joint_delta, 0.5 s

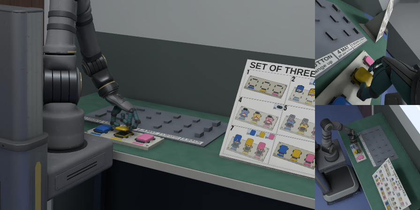R joints -42 8 -28 141 -43 52 138, 322 -42 24, 0 -1 -100, -1 -100 1, 21, tips 14 16 91, 14 61 91, 5 38 53. Torso joints 485. Base. Camera -993 -824 503, 86 44 -25, 47 -88 6

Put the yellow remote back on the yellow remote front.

R505520500502499472502485t500503498i501494498m500500500
